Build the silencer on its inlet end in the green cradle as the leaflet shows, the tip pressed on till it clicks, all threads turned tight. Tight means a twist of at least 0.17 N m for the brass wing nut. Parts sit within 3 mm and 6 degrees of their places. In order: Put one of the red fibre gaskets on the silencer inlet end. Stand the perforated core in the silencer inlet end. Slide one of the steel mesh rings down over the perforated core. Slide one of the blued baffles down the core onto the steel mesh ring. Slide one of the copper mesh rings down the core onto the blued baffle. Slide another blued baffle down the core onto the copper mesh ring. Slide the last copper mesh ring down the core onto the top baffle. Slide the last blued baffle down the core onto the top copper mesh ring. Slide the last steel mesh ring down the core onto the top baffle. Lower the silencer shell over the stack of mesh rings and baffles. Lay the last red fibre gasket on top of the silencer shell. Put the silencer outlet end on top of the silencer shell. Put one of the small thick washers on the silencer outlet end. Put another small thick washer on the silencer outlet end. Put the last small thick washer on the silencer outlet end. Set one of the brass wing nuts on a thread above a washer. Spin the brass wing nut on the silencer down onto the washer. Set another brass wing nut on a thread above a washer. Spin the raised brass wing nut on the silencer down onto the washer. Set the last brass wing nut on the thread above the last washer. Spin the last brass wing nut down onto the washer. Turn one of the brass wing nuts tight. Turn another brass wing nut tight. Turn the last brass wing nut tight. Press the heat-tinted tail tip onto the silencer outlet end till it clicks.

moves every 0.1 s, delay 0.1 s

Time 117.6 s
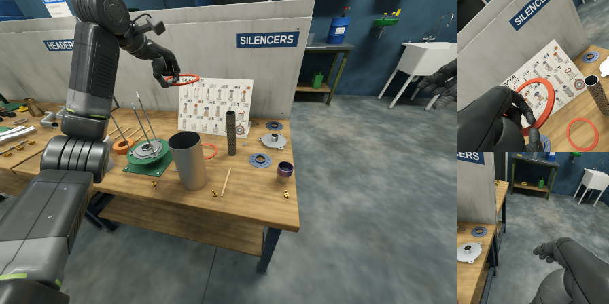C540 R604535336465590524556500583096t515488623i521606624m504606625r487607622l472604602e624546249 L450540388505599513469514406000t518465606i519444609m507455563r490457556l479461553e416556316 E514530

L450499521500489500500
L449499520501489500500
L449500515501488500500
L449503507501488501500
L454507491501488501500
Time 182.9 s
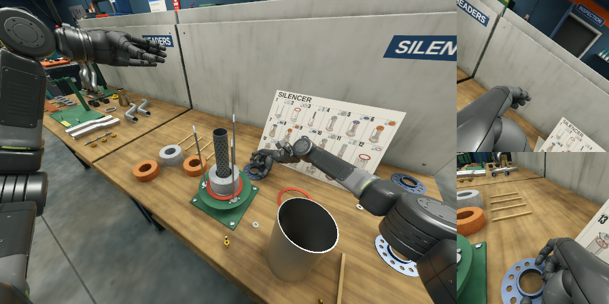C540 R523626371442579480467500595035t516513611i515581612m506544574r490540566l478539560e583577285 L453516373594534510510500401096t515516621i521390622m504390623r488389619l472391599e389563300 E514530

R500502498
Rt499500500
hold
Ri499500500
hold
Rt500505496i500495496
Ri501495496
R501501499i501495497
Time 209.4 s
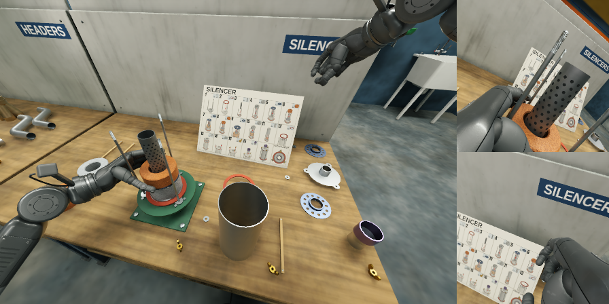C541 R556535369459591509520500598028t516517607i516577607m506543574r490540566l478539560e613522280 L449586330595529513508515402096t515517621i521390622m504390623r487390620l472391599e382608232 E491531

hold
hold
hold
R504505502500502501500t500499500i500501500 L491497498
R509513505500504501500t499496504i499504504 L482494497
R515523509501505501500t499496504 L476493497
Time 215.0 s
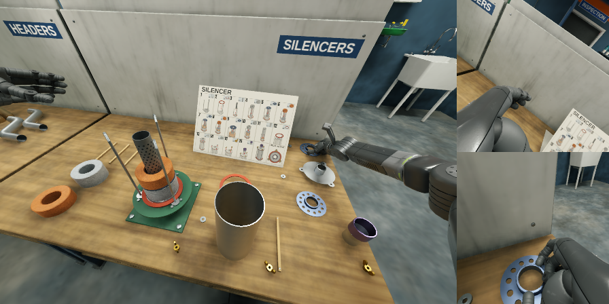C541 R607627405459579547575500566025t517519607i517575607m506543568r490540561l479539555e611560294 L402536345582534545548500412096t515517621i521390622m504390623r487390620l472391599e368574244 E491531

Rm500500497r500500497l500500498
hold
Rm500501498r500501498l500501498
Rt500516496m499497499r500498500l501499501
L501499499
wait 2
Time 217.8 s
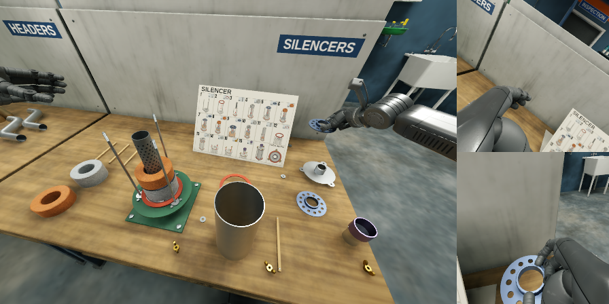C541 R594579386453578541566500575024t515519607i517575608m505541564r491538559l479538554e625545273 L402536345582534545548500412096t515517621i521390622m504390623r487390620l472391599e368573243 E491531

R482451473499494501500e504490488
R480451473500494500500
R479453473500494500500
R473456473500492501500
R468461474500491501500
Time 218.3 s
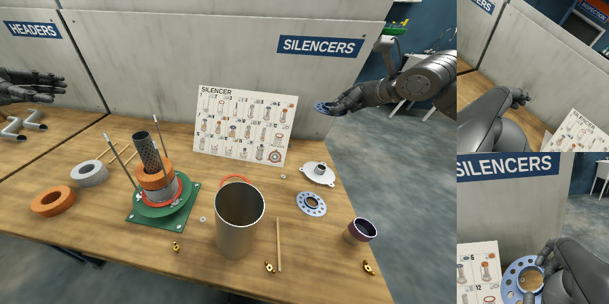C541 R583555373449578536558500582024t515519607i517575608m505541564r491538559l479538554e628542267 L402536345582534545548500412096t515517621i521390622m504390623r487390620l472391599e368573243 E491531

R461468476499490500500
R456474477499489500500
R451482479500488501500e493485506
R449489481500488501500
R447494483500488501500
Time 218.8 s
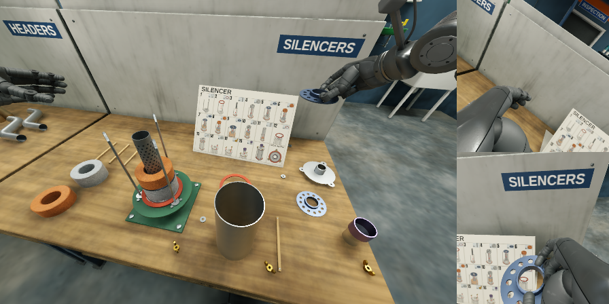C541 R558541360442578524539501592024t515519607i517575608m505541564r491538559l479538554e625534270 L402536345582534545548500412096t515517621i521390622m504390623r487390620l472391599e368573243 E491531

R446498484500488501500
R446499485500488501500
R446499485500488501500e484486517
R446498485500488501500e482484517
R447498484500488501500e480485518
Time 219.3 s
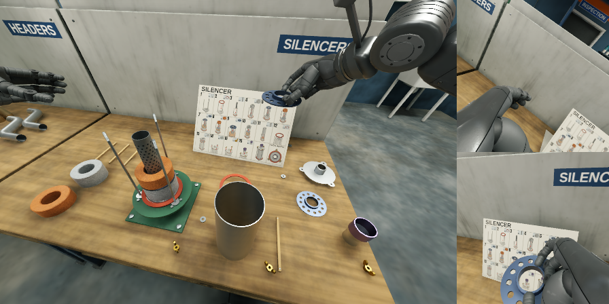C541 R530541352437577511519502598024t515519607i517575608m505541564r491538559l479538554e617527278 L402536345582534545548500412096t515517621i521390622m504390623r487390620l472391599e368573243 E491531

R446499484500487501500e478486519
R446499485500487501500e476487520
R447499485500488501500e472487521
R448498485500488502500e471488520
R447499485500488502500
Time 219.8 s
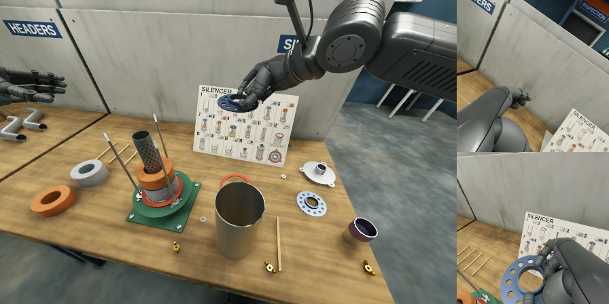C541 R504541345435576498499502600024t515519607i517575608m505541564r491538559l479538554e607521287 L402536345582534545548500412096t515517621i521390622m504390623r487390620l472391599e368573243 E491531

R447499485500488501500
R446499485500488501500
R446498485500488501500e461493519
R447498485501488501500e460494517
R447498485501488501500e458496516
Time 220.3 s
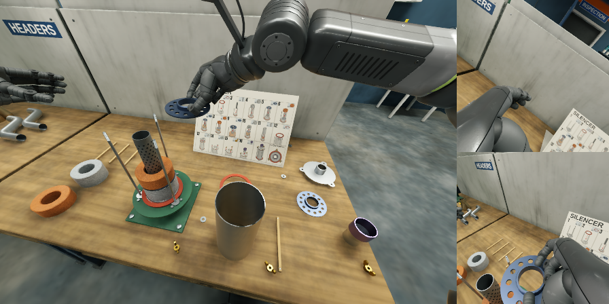C541 R472541337437575482475502597024t515519607i517575608m505541564r491538559l479538554e585516299 L402536345582534545548500412096t515517621i521390622m504390623r487390620l472391599e369573243 E491531

R447499484500488502500e456500516
R450500485500488502500e456504515
R463505490500487502500e468512514
R477509494500486502500
R492511499500488501500
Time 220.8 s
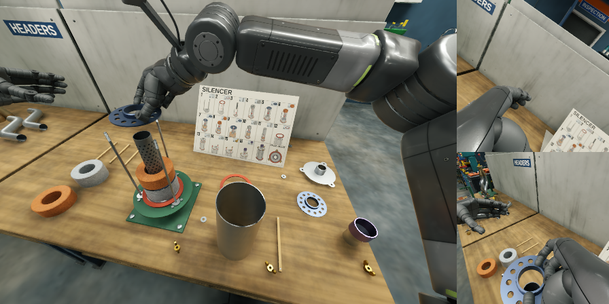C541 R450544331441574467453501588024t515519607i517575608m505541564r491538559l479538554e567520307 L402536345582534545548500412096t515517621i521390622m504390623r487390620l472391599e369573243 E491531

R499508500501492501500
R502503500501496501500
R502500498
hold
hold
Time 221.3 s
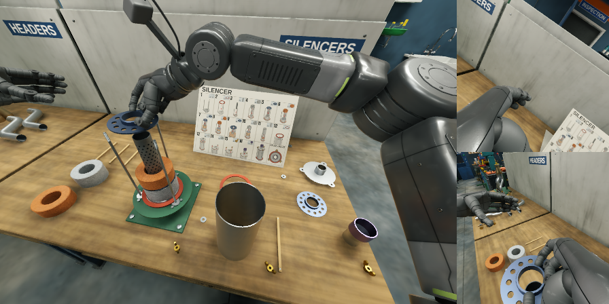C541 R449547331443574463446500584024t515519607i517575608m505541564r491538559l479538554e566525309 L402536345582534545548500412096t515517621i521390622m504390623r487390620l472391599e369573243 E491531

hold
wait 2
R503499499
hold
R503498500
hold
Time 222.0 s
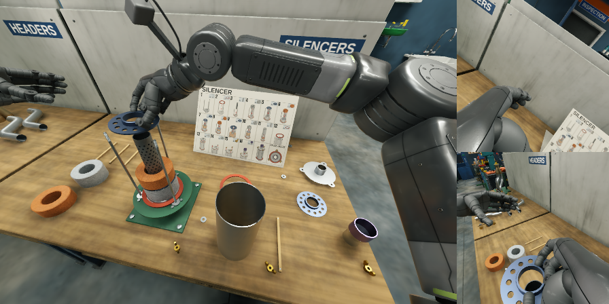C541 R450547331443574463446500584024t515519607i517575608m505541564r491538559l479538554e567525309 L402536345582534545548500412096t515517621i521390622m504390623r487390620l472391599e369573243 E491531

hold
hold
R501504499500500499500
R501509499499500498500
R501513499499500498500
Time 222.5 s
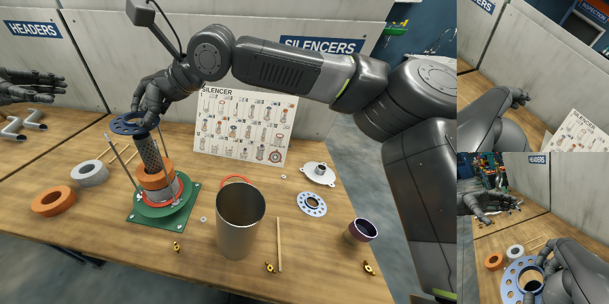C541 R450549331444574463446502584024t515519607i517575608m505541564r491538559l479538554e566526310 L402536345582534545548500412096t515517621i521390622m504390623r487390620l472391599e369573243 E491531

R501513499500500498500
R501512499
R501510499500500499500
R502506499
hold
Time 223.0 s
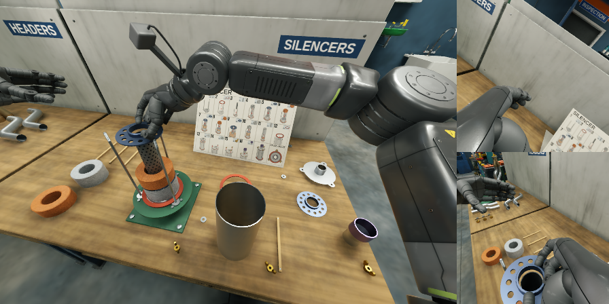C541 R450555331446576462446503584024t515519607i517575608m505541564r491538559l479538554e566527310 L402536345582534545548500412096t515517621i521390622m504390623r487390620l472391599e369573243 E491531

hold
R501498499
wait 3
R501499499
R501501499501501501500
R501502499
R502503500
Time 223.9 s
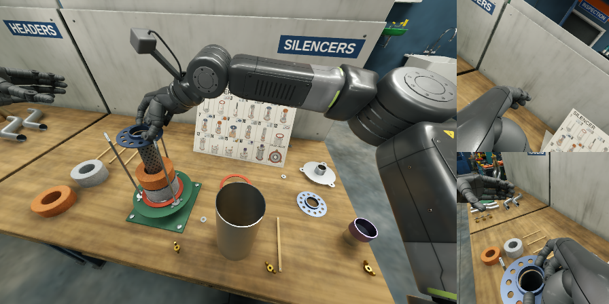C541 R450556331445575463446502584024t515519607i517575608m505541564r491538559l479538554e567528310 L402536345582534545548500412096t515517621i521390622m504390623r487390620l472391599e369573243 E491531

R502503500
R502503499
R501502499
R501503499
hold
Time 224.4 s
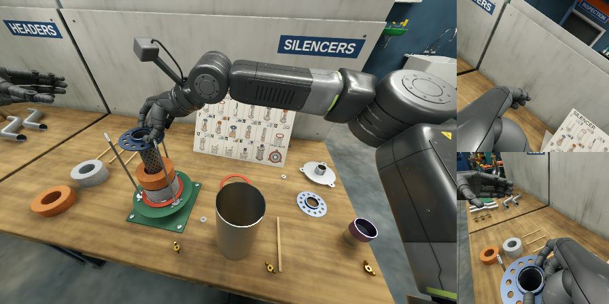C541 R450559331445575463447502584024t515519607i517575608m505541564r491538559l479538554e567529311 L402536345582534545548500412096t515517621i521390622m504390623r487390620l472391599e369573243 E491531

hold
hold
R502506499e499499500
R502514499
R501520499
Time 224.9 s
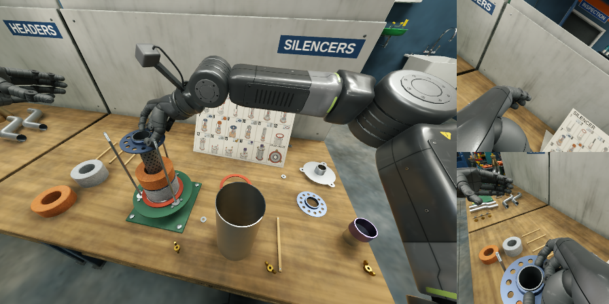C541 R450562331445575463446502584024t515519607i517575608m505541564r491538559l479538554e567529311 L402536345582534545548500412096t515517621i521390622m504390623r487390620l472391599e369573243 E491531

R501522499500499500500
R502523499
R502523499
R501522499
R501523499e497509503
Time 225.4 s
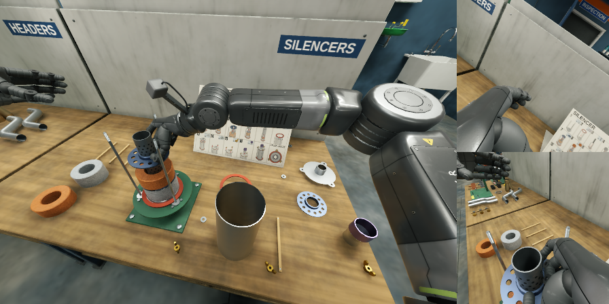C541 R450575331446575463446503584024t515519607i517575608m505541564r491538559l479538554e567535313 L402536345582534545548500412096t515517621i521390622m504390623r487390620l472391599e369573243 E491531

R501520499500500500500e497506502
R502517499
R502511499500500500500
R502508499
R501503500
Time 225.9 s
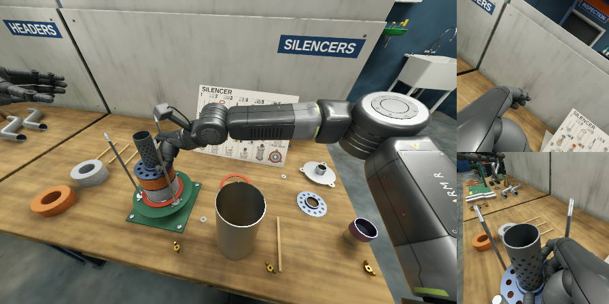C541 R450583331446576463446503584024t515519607i517575608m505541564r491538559l479538554e567538313 L402536345582534545548500412096t515517621i521390622m504390623r487390620l472391599e369573243 E491531

hold
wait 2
R502498499t501508498i501492497
R503497499t501500500i500499500
Rt499499500i500501500
Rt499498500i500502500
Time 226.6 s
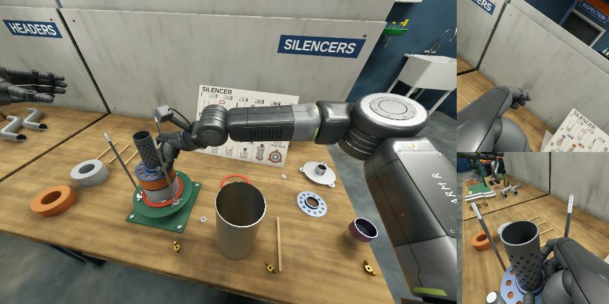C541 R450583331446576463446503584024t516519607i517575608m505541564r491538559l479538554e567538313 L402536345582534545548500412096t515517621i521390622m504390623r487390620l472391599e369573243 E491531

R501499500i500502500
R501499500t500499500i499502500m500500502r500500501l500500501
Rt501500500m501501505r500501503l500500503
Rm501501506r500500503 E508500
Rm501501505r499502505 E532501
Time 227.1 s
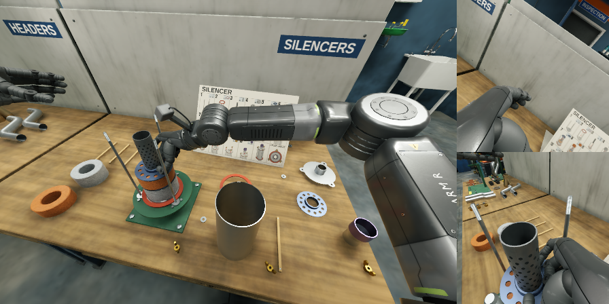C541 R450583331446575463446503584027t515517607i516577608m506541568r491538561l479538556e567538313 L402536345582534545548500412096t515517621i521390622m504390623r487390620l472391599e369573243 E491531

Rm500502505l500500502 E565502
E594503
Rr500501502 E609503
Rm500501501l500501501 E605502
E581502
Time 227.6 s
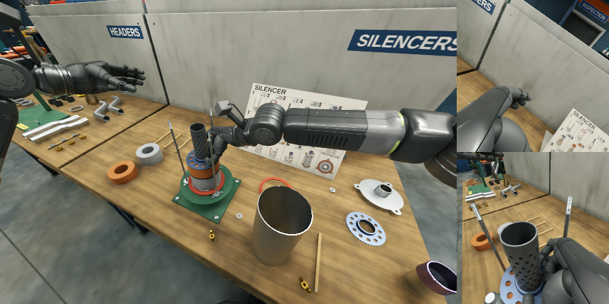C542 R493583342436576486482503598028t516517607i516577608m506543574r490540566l479538558e594538281 L453536373593534510511500401096t515517621i521390622m504390623r487390620l472391599e383573292 E514532

hold
Rl500500501
hold
hold
hold
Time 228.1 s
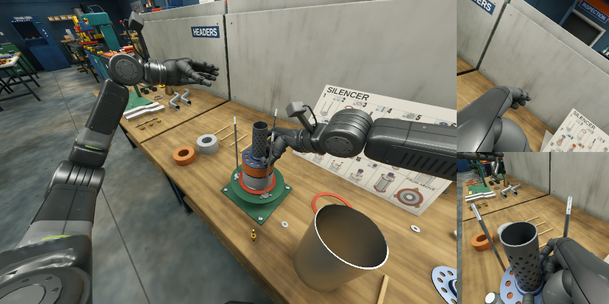C541 R517583341434576500504503600028t516517607i516577608m506544574r490540566l478539560e602538259 L485536380593534490489500401096t515517621i521390622m504390623r487390620l472391599e399573316 E526532

hold
hold
R500490498 L495507499500499500500t500503498i500497498m500497498r500496498l500498498
R500479498 L490516500501498500500
R500468499 L483526502502498500500t500502499l500498499
R500460499e497484497 L477534503502497500500
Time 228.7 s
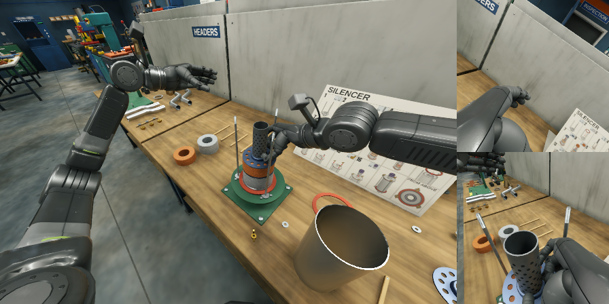C541 R517578341434575501504503600028t516517607i516577608m506544574r490540566l478539560e602537258 L483540380594534492491501400096t515519619i521388620m504387622r487386618l472390597e397574313 E526532

R500456499e495481497 L473541503502496501500e471504470
R500453499e495482497 L472544503503496501500e472503468
R501454498e494484498 L471544503503496500500e478506471
R502454498e493484498 L471547503502496500500e485514473
R502454499e492484499 L471548504502496501500
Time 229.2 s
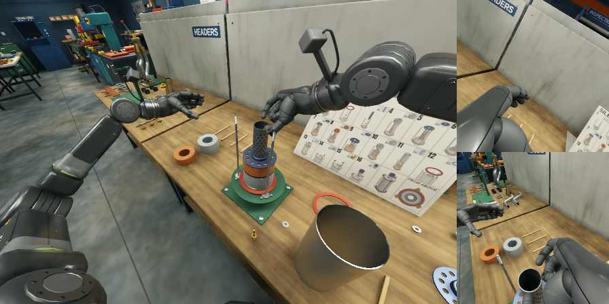C541 R517552341434575501504503600028t516517607i516577608m506544574r490540566l478539560e600526256 L467565384594535500498506400096t515519619i521387620m504387621r487386618l472389598e382579296 E526532

R504455498500501500500 L471547504502496501500
R520465493500504498500 L471548504502496501500
R537474488499507497500 L471547503503496501500
R549482485499510497500e519490472 L472546503503496501500
R552486484499510497500e519491470 L472546503502496500500
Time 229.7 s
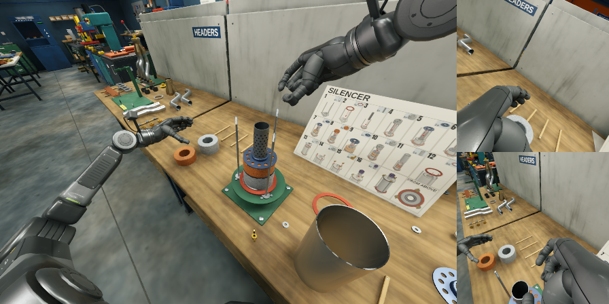C541 R528537338437577504511504599028t516517607i516577608m506544574r490540566l478539560e601521252 L453588386593535508505510401096t515519619i521387620m504387621r487386618l472389598e383592288 E526532

R551488483499510496500e517492470 L474542503502496500500
R551487484499510496500 L476537503502496500500
R551487484498511496500 L482528502
R551487484498510496500 L488519501501498501500
R551487484499510496500e511497475 L494509500501499501500
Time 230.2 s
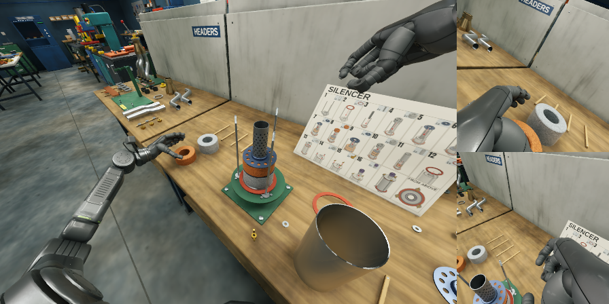C541 R557530330444582515532505595028t516517607i516577608m506544574r490540566l478539560e612517233 L440608389592535515511513402096t515519619i521387620m504387621r487386618l472389598e390607281 E526532

R552487484499510496500e509496475
R551487484499511496500 L500498499
R552489484498511496500
R551488485499510496500
R551487485499510496500e504498483
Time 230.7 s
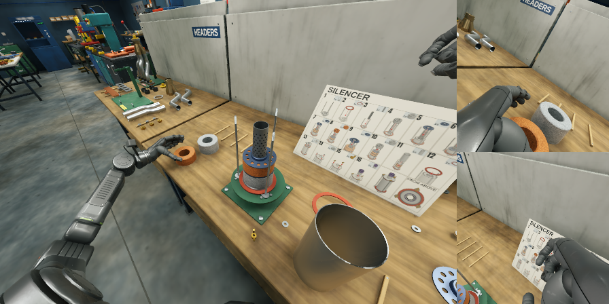C541 R581525323452585522548504588028t516517607i516577608m506544574r490540566l478539560e615517223 L439609389592535516511514402096t515519619i521387620m504387621r487386618l472389598e390607281 E526532

R551487484499511496500e503497483
R551487483498511496500e502497486
R551488484498510496500e502500489
R550488485499510496500e501498491
R546489486499510496500e500498493
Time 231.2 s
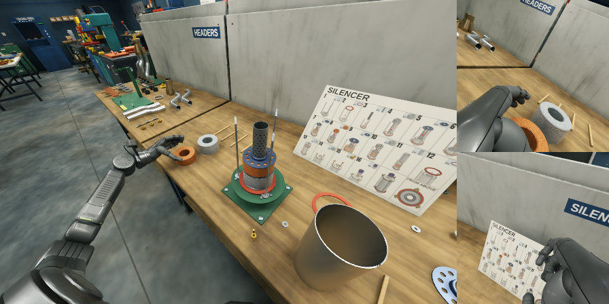C541 R610519315464589528565502576028t516517607i516577608m506544574r490540566l478539560e617516215 L439609389592536516511514402096t515519619i521387620m504387621r487386618l472389598e390607281 E526532

R540489487499508496500e499497495
R530492490499506497500
R521494493500505498500
R511497496
hold
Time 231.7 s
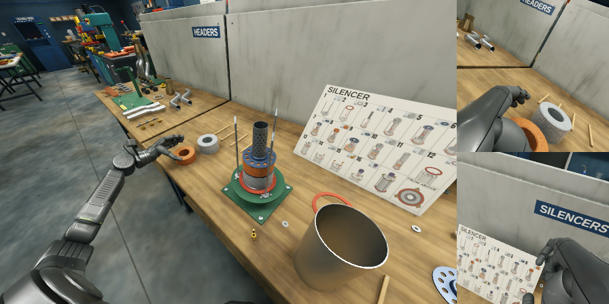C541 R625515311471591531573500569028t516517607i516577608m506544574r490540566l478539560e617516213 L439609389592536516511514402096t515519619i521387620m504387621r487386618l472389598e390607281 E526532

hold
hold
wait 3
R499499499
hold
hold
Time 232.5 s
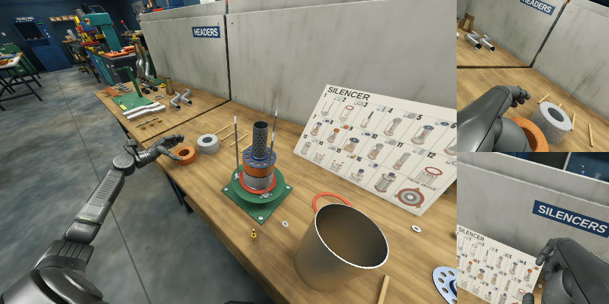C541 R625515311471591531573500569028t516517607i516577608m506544574r490540566l478539560e617515213 L439609389592536516511514402096t515519619i521387620m504387621r487386618l472389598e390607281 E526532

hold
L500504499
L500511500
R500499498 L500516500
L500517500
L500515499
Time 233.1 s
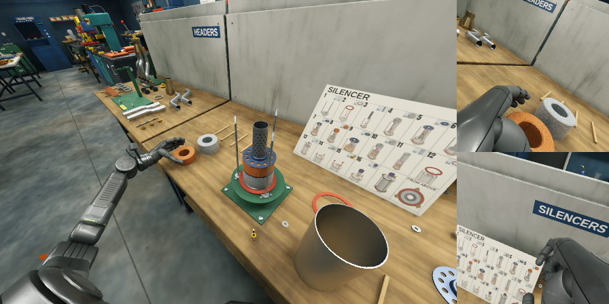C541 R625515311471591531573500569028t516517607i516577608m506544574r490540566l478539560e617515213 L439614389592536516511514402096t515519619i521387620m504387621r487386618l472389598e392609281 E526532

L501512498
L500507498
L500502499
hold
hold
hold
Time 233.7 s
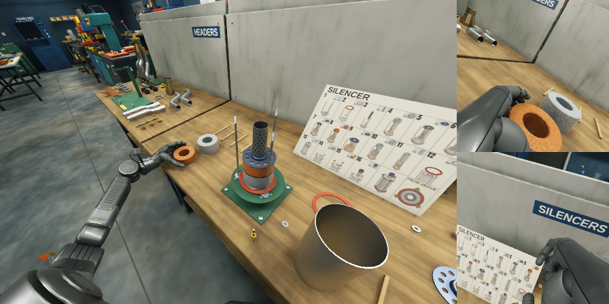C541 R625515311471591531573500569028t516517607i516577608m506544574r490540566l478539560e617515213 L439619389592536516511514402096t515519619i521387620m504387621r487386618l472389598e394612280 E526532

L500498499t500494503i500506503m500505503r500506503l500509506
Lt500489505i500511505m500511504r500512504l500514508
Lt500488504i500511504m500512503r500512503l500512507
Lt500490502i500510502m500511501r500510501
Lt500492501i500507501m500501500
Lt500499501i500504502m500501501r500505500
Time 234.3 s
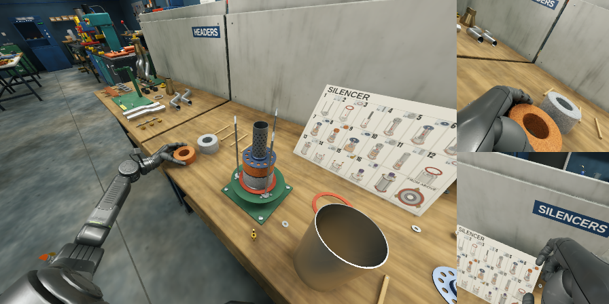C541 R625515311471591531573500569028t516517607i516577608m506544574r490540566l478539560e617515213 L439619389592536516511514402093t515507624i521400625m504398625r487399621l472402606e394612280 E526532

Lt500488503i500508502m500503501r501503501
Lt501477503i500513502m500507501r501504501
Lt501476503
Lt500475503i498511500m501513500l500502501
Li498508500m501515500r501506501l500503501
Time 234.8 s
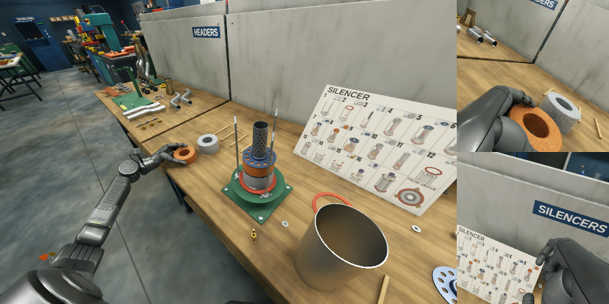C541 R625515311471591531573500569028t516517607i516577608m506544574r490540566l478539560e617515213 L439619389592536516511514402086t516504625i523408627m503397626r487400621l472403606e394612281 E526532

hold
Lm501514500
L500498500
L500490500
L500480499t499477502i497505500m501515500
L497470497
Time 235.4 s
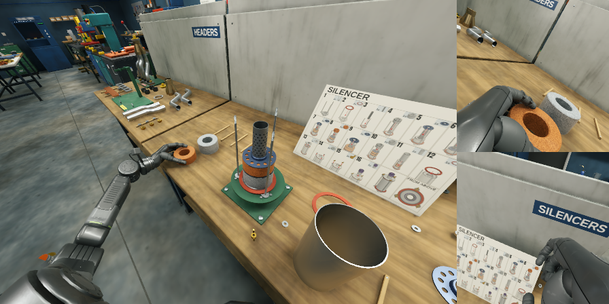C541 R625515311471591531573500569028t516517607i516577608m506544574r490540566l478539560e617515213 L439618389592536516511514402084t516503626i522411627m503396625r486399621l472406607e394612280 E526532

L496466494e483483498
L503463492500502500500t498478502m503517500r503507501e483481500
L514461492500504500500e486480504
L525458493500506500500e489480510
L533456494501507500500e491478515
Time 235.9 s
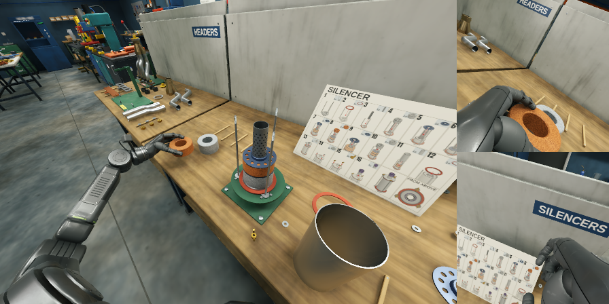C541 R625515311471591531573500569028t516517607i516577608m506544574r490540566l478539560e617516213 L442600387593536512508513401084t515503626i522411626m503396625r486399621l472406607e386601282 E526532

L537455494501507500500
L537453494500507500500
L536455493500507499500
L536454493500507499500
L536455493500507500500
